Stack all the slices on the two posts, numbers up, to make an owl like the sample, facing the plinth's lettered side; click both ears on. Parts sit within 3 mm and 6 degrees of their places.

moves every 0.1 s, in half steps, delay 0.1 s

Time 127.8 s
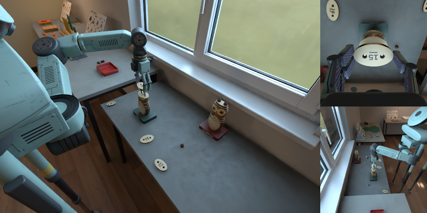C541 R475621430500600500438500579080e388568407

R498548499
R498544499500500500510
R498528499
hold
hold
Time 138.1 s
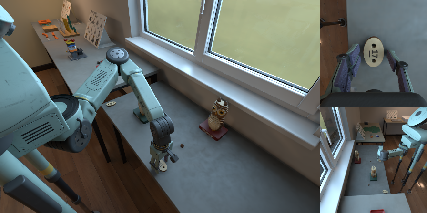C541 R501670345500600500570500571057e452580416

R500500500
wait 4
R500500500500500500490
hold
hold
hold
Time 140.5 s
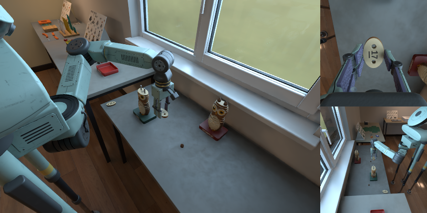C541 R501627393500600499575500566043e415571417

R444442612502506501500
R436448610502506501500
R428462604
R420476597502502501500
R431498573500502500500
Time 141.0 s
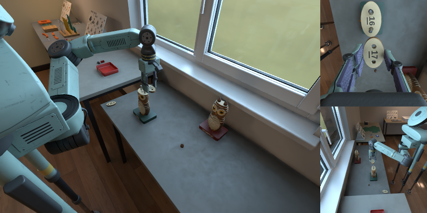C541 R484614422500600499578500563043e398572413

R450512550
R474514526
hold
R500500500502500501500
hold
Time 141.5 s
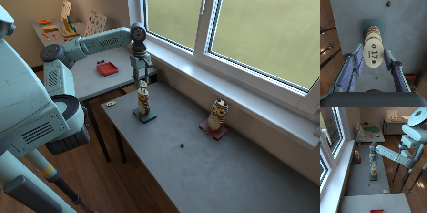C541 R475615431500600499578500562043e389576411

R500502500
R501510498
R501518496
R500524497
R500526500
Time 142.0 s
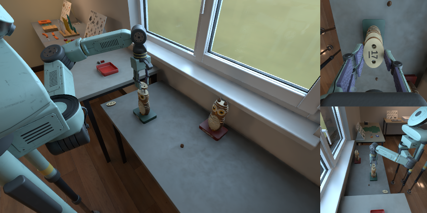C541 R475618430500600500578500562043e389576411

R500534500
R500538500500502500510
R500524500500502500509
hold
R500500500
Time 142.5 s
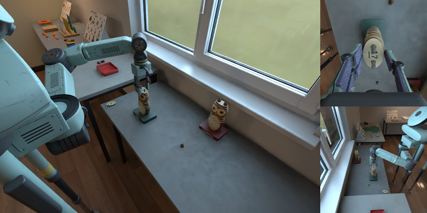C541 R475625430500600499579500561051e388580412

hold
hold
R500464500500500500505
R496426502500498500500
R480400509500492500500
R458406518500484500495
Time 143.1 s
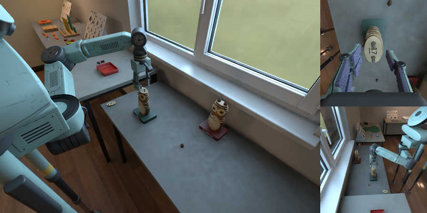C541 R475620430500600500579500562053e389576411

R424458531500464500500
R398522541500444500500
R393568545500432500500
R401584541499430502500
R406594538499430502500
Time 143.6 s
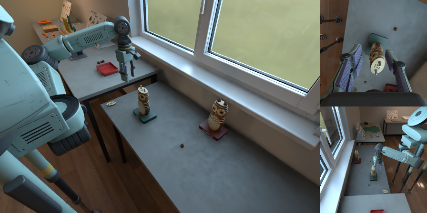C541 R454613439501600500549500587050e375575402

R410596536502432501500
R410598536502430501500
R413596535500432500500
R417600534500436500500
R427600531502444501500
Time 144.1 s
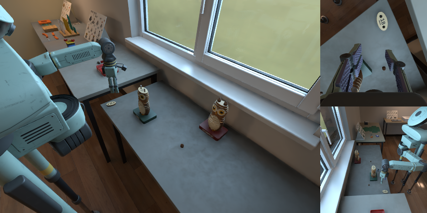C541 R432636448500600499491501600050e360586392

R447584522502464501500
R469562513502484501500
R485534506
hold
hold
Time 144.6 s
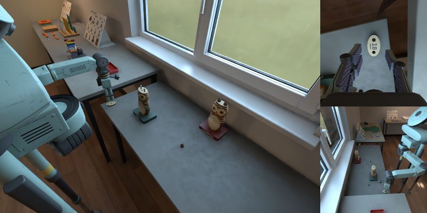C541 R417659454500600499457501590050e355594388

hold
hold
hold
R503528500
R503554500
R502556501
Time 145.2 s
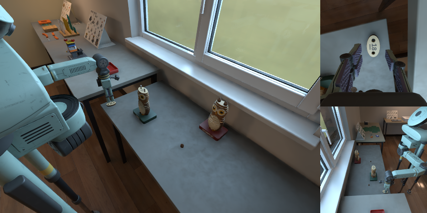C541 R417661454500600500457500590050e355595388

R500542500500500500479
R500524500
hold
hold
hold
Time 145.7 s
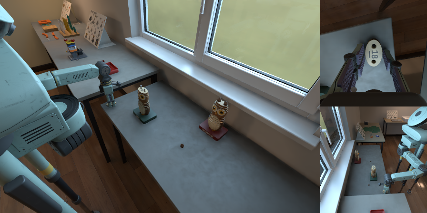C541 R417671454500600500457500591036e355600389

hold
hold
R498500499500500500490
hold
R500500500
hold
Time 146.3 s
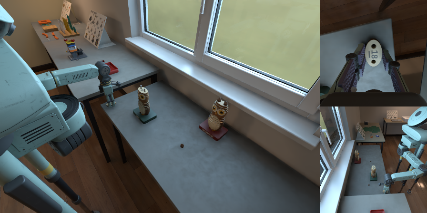C541 R417671454500600500457500590035e355600389

hold
hold
R503474500
R508444496500504500500
R524416489500520500500
R542402482500540500500
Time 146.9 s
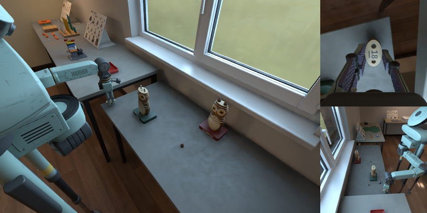C541 R418663453500600500460500592035e355597389

R559398478500554500500
R570402474498560499500
R575408470498564499500
R579410468498564499500
R586412466500566500500
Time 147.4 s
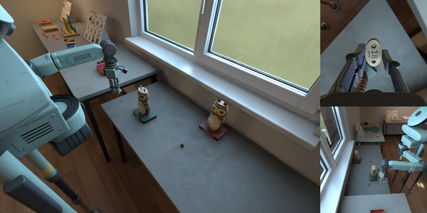C541 R436636446500600500512500599035e361585393

R587418465499564502500
R587424465499562502500
R594428462498564499500
R598448460498558499500
R598468460500548500500
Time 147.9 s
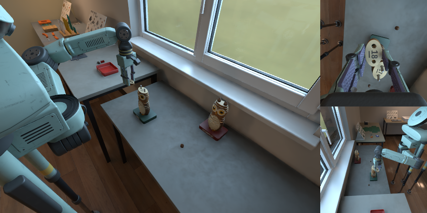C541 R460615437500600500566500575035e376575403

R576496471500528500500
R551512481500512497500
R525512492500502497500
R508506496
hold
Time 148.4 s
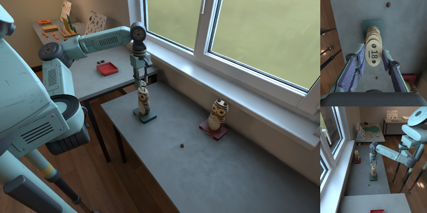C541 R475614431500600500579500562035e389574410

hold
R500510500
R501520498
R501524498
R501522498
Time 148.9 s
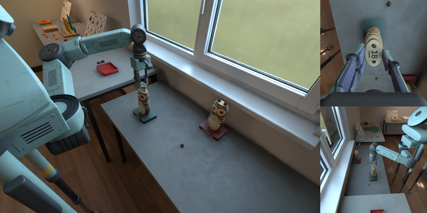C541 R475617430500600500578500562035e389575410

R500524500
R500530503500500500510
R500520503502500501509
hold
hold
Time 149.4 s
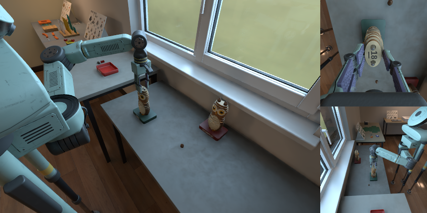C541 R475623430500600500578500562043e388577411

hold
hold
R500470500500500500505
R498440506
R493432535
R485446570500500500495
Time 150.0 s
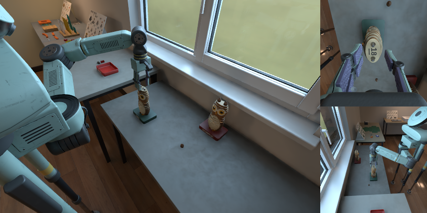C541 R475616431500600500579500562049e389574410

R482496593
R482548593
R483586586500500500500
R487604571
R490612554
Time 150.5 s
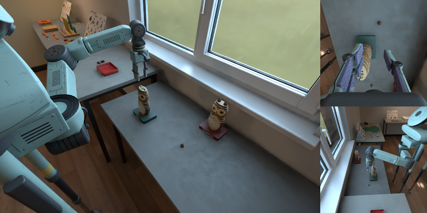C541 R471620453500600499579500562044e392578413

R491618544
R492622532
R497616520
R498592509
R499566502
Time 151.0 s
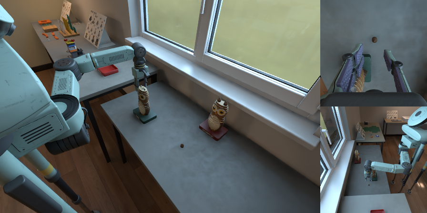C541 R469650463500600499579500562044e392594416

R500534500
R500512500
hold
hold
R499528502500500500488
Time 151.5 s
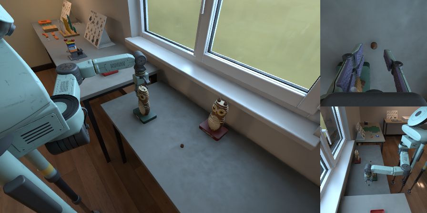C541 R469659463500600500579500562044e392598416

R500554503
R500558503
R502544501500500500470
R500524500
R500508500
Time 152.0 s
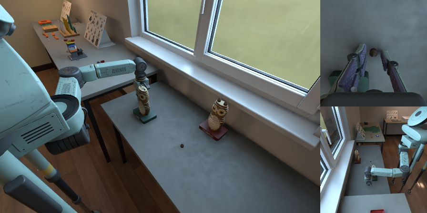C541 R469669464500600499579500562031e392603416

hold
hold
hold
hold
hold
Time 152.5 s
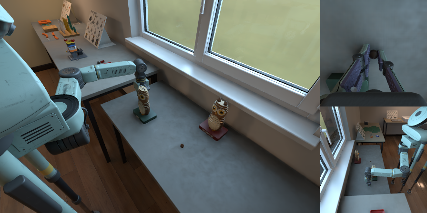C541 R469671464500600500579500562016e392604416

R500466500
R501430498
R501394496
R500376490
R502364478e498440493
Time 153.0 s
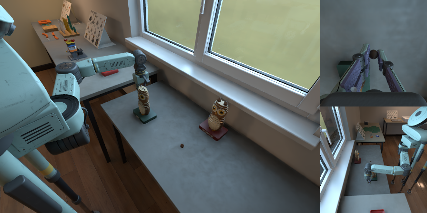C541 R469654463500600500579500562016e392597416

R503364467
R505370455
R506378444
R511400419
R513432400
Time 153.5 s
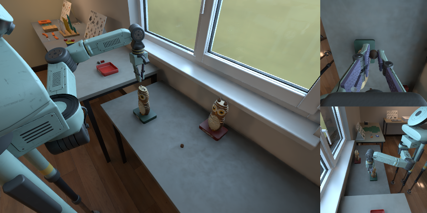C541 R470619452500600500579499562016e391580413

R511474409
R508506432
R506514464
hold
hold
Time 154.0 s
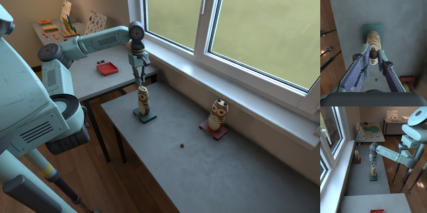C541 R472615434500600500579500562016e388575410

hold
R501510498
R501518496
R500520497
R500518500
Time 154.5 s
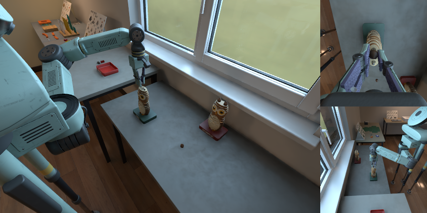C541 R473617433500600500579500562016e388576410

R502516501
R500514500
R500514500
R500514500
R500518500
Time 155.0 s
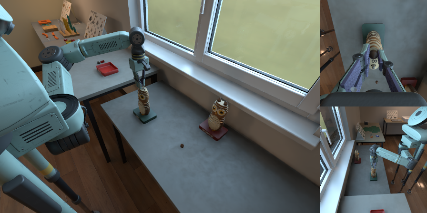C541 R473620434500600500579500562016e387578411

R500524500
hold
hold
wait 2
R500508500
R500498500
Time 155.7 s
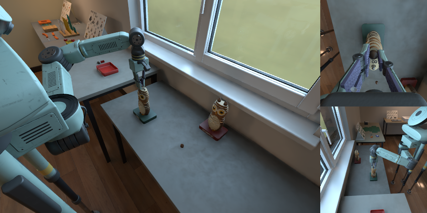C541 R472621434500600500579500562016e387578411

R500496500
hold
hold
R500496500500498500512
hold
R501496498500500500500
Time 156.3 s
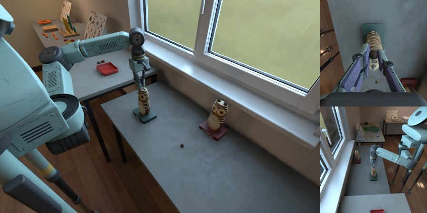C541 R472620434500600500578500562019e387578411

hold
R500502500
hold
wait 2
R500464500500500500514
R502428497500500500516
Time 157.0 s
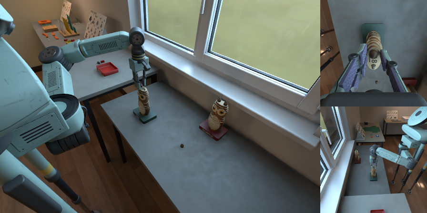C541 R473620434500600500578500562028e387578411

R520410478
R542418454
R565470429
R577528416
R581564411
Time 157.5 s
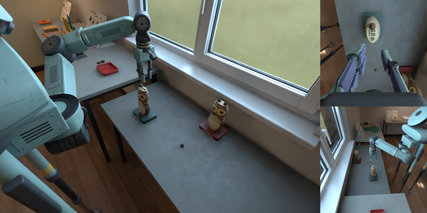C541 R483604422500600500578500562036e395567410

R580576413
R576580415
R573582418
R575584419
R576586417
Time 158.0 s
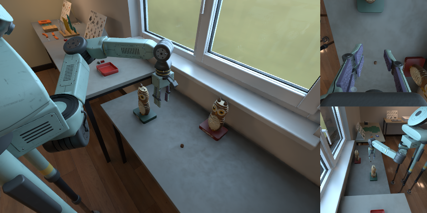C541 R504625400499600500578500562044e413569416

R573586418
R572588419
R568590424
R565592429
R548580446
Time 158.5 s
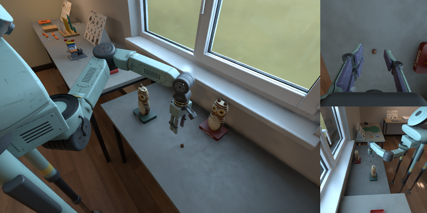C541 R523648378499600500578501562044e440576418

R526560470
R511534486
R504514495
hold
hold
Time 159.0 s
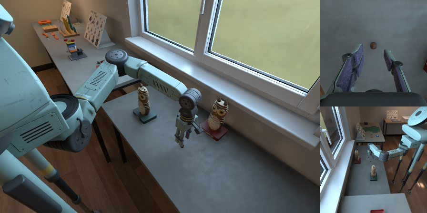C541 R529659372500600500578500562044e451582417

R499530502500500500488
R499556502
R500558500
R500546500500500500470
R500526500
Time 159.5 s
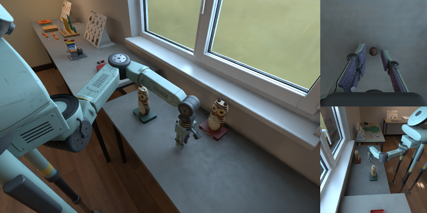C541 R528669373500600500578500562031e452587417

R500508500
hold
hold
hold
hold
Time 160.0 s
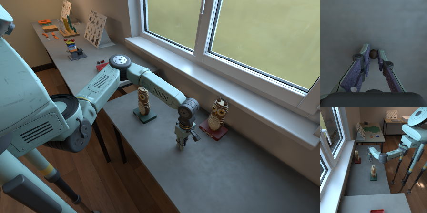C541 R528671373500600500578500562016e453588417

hold
R496470505
R491438511
R476410527
R458398543
R445400559
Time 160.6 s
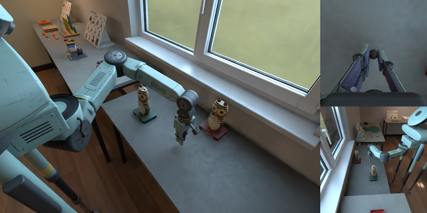C541 R526659375500600500578500562016e447582418

R438406568
R433412574
R428416578
R426420579
R425420581
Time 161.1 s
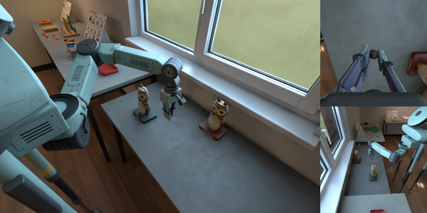C541 R509634393501600500578500562016e421571417

R427426582
R423430587
R419446589
R419464589
R435492571
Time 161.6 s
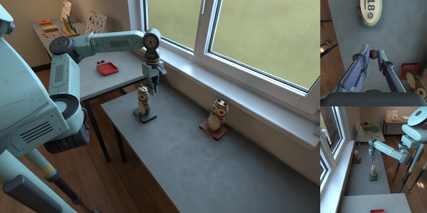C541 R488615416500600499578500562016e399569412

R454512551
R477514525
hold
hold
R500500500
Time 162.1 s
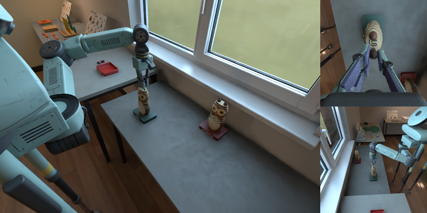C541 R478615427500600500578500562016e391572410

hold
R501508498
R500514497
R500518497
R500516500
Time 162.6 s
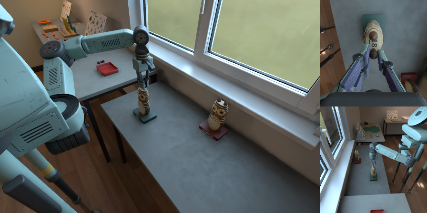C541 R478617427500600500578500562016e391572411

R500514500
R500514500
R500514500
R500514500
R500518500
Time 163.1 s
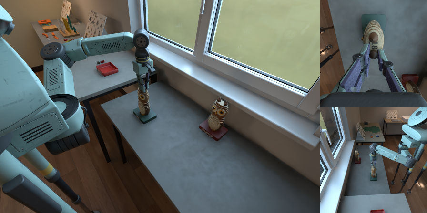C541 R478620427500600500578500562016e390574411

R500522500
hold
hold
hold
R500508500
R500498500
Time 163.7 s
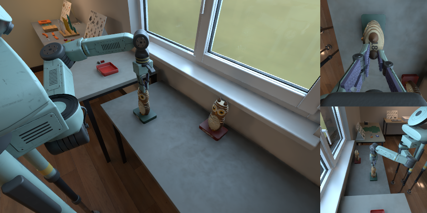C541 R478621427500600500578500562016e390574411

R500496500
hold
hold
R500494500500500500512
hold
hold
